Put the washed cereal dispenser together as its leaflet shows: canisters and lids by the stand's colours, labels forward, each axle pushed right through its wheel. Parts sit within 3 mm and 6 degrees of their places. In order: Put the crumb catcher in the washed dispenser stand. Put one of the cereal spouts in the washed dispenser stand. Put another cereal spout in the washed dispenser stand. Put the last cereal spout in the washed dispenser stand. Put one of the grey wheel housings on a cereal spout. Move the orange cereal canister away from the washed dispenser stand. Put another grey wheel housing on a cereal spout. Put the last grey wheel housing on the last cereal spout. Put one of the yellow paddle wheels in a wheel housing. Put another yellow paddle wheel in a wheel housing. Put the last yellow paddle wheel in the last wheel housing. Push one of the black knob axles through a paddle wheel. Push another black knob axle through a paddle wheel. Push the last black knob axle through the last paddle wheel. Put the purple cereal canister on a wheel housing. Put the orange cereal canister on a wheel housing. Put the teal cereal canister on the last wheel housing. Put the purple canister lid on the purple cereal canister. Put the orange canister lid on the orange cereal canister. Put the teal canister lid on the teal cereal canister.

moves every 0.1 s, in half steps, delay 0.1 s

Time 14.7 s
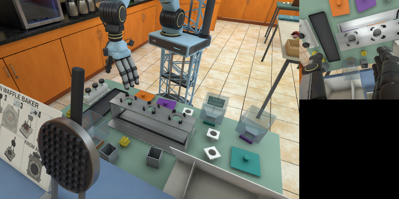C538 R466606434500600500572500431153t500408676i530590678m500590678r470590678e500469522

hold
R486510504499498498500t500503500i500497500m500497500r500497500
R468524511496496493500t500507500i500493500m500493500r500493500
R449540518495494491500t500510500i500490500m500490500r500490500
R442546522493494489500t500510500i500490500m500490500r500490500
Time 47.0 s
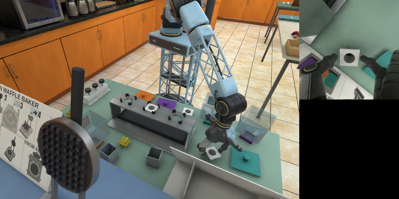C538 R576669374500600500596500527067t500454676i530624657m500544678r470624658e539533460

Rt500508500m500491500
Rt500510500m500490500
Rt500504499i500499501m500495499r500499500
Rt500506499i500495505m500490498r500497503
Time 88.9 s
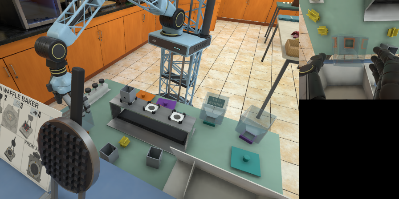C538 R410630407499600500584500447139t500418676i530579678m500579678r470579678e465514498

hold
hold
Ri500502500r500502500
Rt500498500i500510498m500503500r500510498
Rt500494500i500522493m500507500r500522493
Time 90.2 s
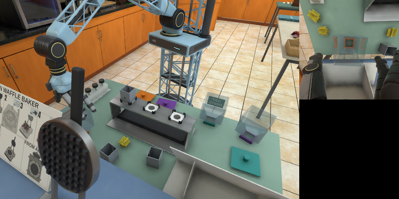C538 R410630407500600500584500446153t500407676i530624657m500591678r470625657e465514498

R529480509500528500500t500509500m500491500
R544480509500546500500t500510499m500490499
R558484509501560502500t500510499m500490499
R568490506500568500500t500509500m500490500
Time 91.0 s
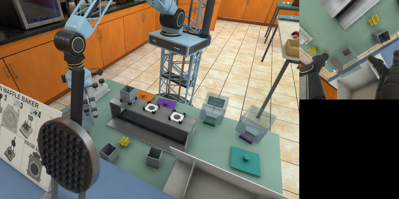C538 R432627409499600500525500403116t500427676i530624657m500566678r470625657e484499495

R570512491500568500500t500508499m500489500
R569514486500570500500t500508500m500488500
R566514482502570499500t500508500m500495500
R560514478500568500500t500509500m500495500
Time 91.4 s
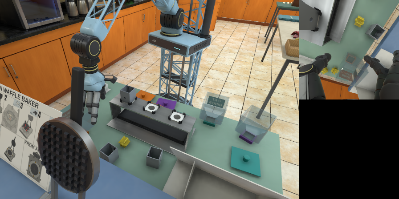C538 R446629407499600500475500403095t500435676i530624657m500552678r470625657e495497490

R556518477500568500500t500509500m500496500
R553518473500568500500t500510500
R547516469500570500500t500509500
R540514464500570500500t500501500i500499501m500493500r500499501
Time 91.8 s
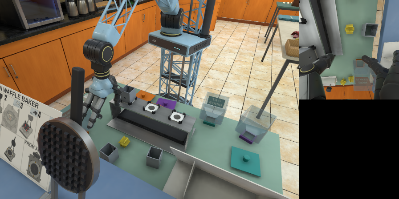C538 R456632402500600500437500423082t500443676i530624657m500549678r470625657e503498485

R533514462500570500500t500499500i500501500m500499500r500499500
R526516458498568501500t500502500
R519516454498568501500t500504500r500501499
R510514452500568500500
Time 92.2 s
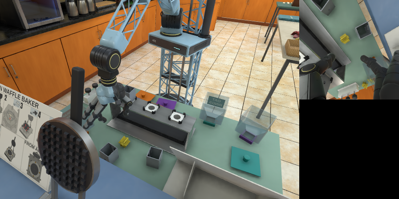C538 R464636393500600500405500469077t500447676i530625657m500546678r470623658e513505477

R498514447500570500500r500501500
R489516443500570500500
R480518441498568501500
R469526440499568502500
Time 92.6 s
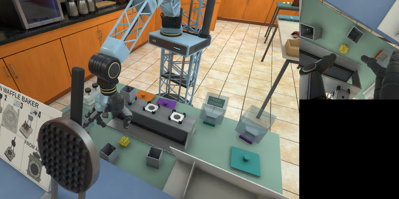C538 R464638384500600501401500512074t500449676i530623658m500547678r470626656e516515470

R463536446499562502500
R469550461498546501500
R477552477498530501500
R490540492498514501500
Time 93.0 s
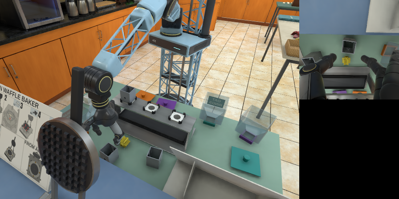C538 R457647372500600501416500555074t500450676i530623658m500547678r470624658e512535463

R497524497
R500512500
R500506500
R500504500
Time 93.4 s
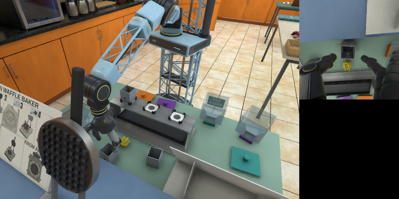C538 R456652371500600500418500558074t500450676i530623658m500547678r470624658e512537462

hold
R501500502
hold
hold
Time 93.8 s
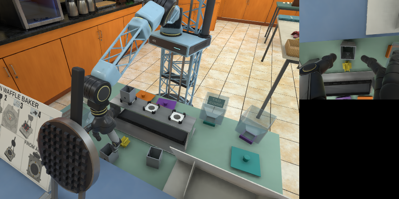C538 R457652371500600500418500558074t500450676i530623658m500547678r470624658e512537462

hold
R504516499
R507532496
R507544496
R504542499t500502500m500498500
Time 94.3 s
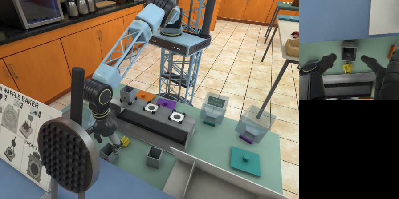C538 R458657371500600500418500558074t500450676i530623658m500547678r470624658e512539461

R501536502i500501499m500497500
R500532500t500508499i500499501m500488499r500499501
R500520500t500503500i500501499m500499500r500501499
Rt500506499i500501499m500493499r500499500
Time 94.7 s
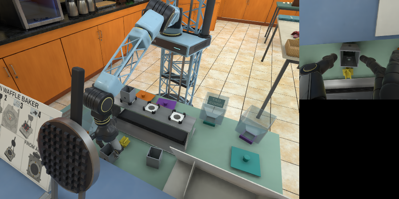C538 R458664371500600500418500558063t500454676i530623659m500540678r470623658e511545460

Rt500499500i500502498m500505500r500501499
Ri500503497r500503497
Rt500501501i500503497m500499501r500504496
Rt500506500m500494500
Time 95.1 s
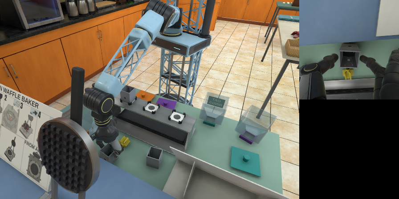C538 R458664371500600500418500558066t500454676i530622659m500543678r470622660e511544460

Rt500509500m500490500
Rt500505500m500495500
Rt500501500i500503497m500500501
Rt500505499i500501499m500492498r500503497
Rt500511498i500498502m500483496r500499500
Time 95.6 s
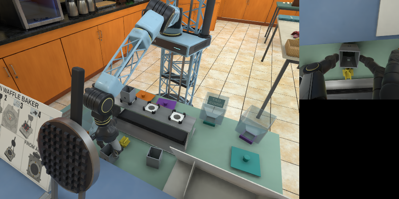C538 R458664371500600500418500558056t500459676i530622660m500538678r470620661e511544460

Rt500515497i500494505m500476494r500496503
R500496500i500492506m500478494r500494504
R504480501t500516496i500492506m500477494r500496503
R513460503i500493505r500498502e521472501
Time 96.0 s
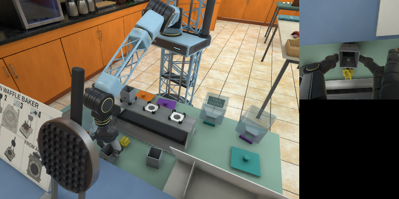C538 R458664371500600500418500558052t500460676i530614666m500536678r470610669e511544460

R539440508500498500500i500493504e541444506
R566430515500496500500i500494504r500500499
R587422522500496500500i500495503r500499500
R595420530500496500500i500494503r500496502
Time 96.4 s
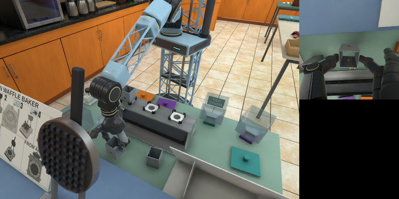C538 R470650374500600499417500556052t500461676i530606671m500536678r470608670e522528463

R599422537502496499500i500496502r500493504
R600424541502496499500i500496502r500492504
R601428545502494499500i500496502r500494503
R602432549r500495502
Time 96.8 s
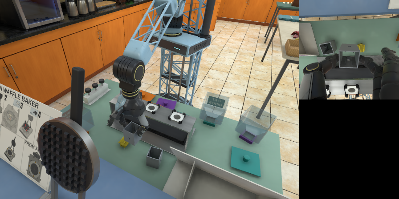C538 R490635382500600499415501553052t500461676i530600674m500536678r470600674e537508472

R601436551502496499500i500497501r500495502
R603440553502496499500i500497501r500495502
R606448556502494499500
R608456556504494499500i500497501
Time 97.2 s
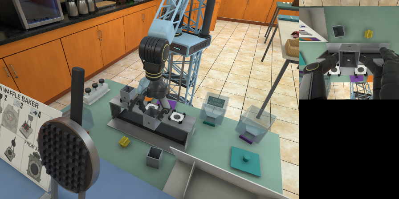C538 R509624391500600499414501551052t500461676i530597675m500536678r470595676e546495480

R610468555504494499500
R607480552502494499500
R588496541
R563506526502496499500
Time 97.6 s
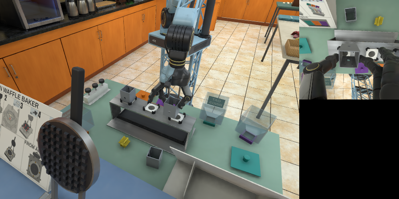C538 R531618402500600499412501548052t500461676i530594676m500536678r470595676e558483492

R532514512
R512514505
R501512502
R498510501
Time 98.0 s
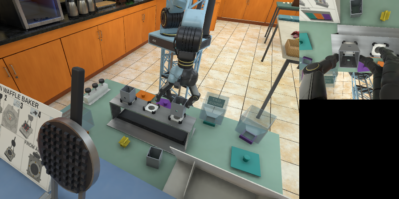C538 R537621405500600500411500546052t500461676i530594676m500536678r470595676e562483494

R500508500
R500506500
hold
R498502501
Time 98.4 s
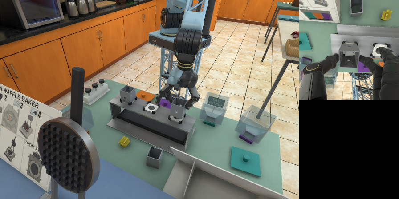C538 R537622405500600500411500546052t500461676i530594676m500536678r470595676e562483493

hold
hold
R500500500
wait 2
R499502502
R499504502501502502500
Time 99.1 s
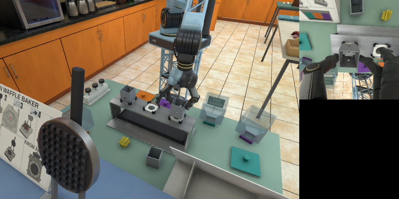C538 R537623405500600500411500546052t500461676i530594676m500536678r470595676e562483493

R499508502
R501510502
R501510502
R500508500
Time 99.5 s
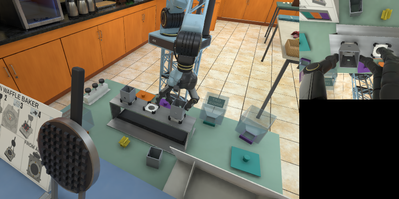C538 R537625405500600500412499547052t500461676i530594676m500536678r470595676e562484492

R500508500
R498510501
R498510501
R500510500
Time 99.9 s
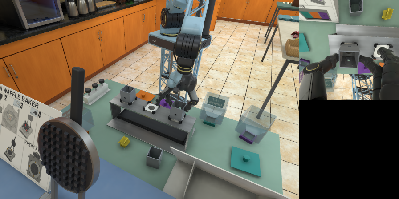C538 R536627405500600500412499547052t500461676i530594676m500536678r470595676e562485491

R500508500
R501508502
R501506502
R500506500
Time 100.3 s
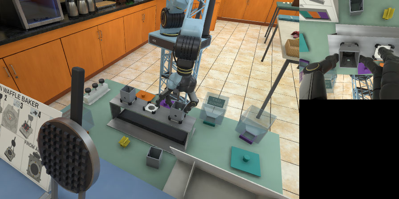C538 R537628405500600500412500547052t500461675i530594676m500536678r470595676e562486491

R500500500
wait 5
Rt500513497m500479494
R498502501t500506499m500490498
Rt500499500m500500501
Rm500501500
R500490500
R501478502t500499500m500501500
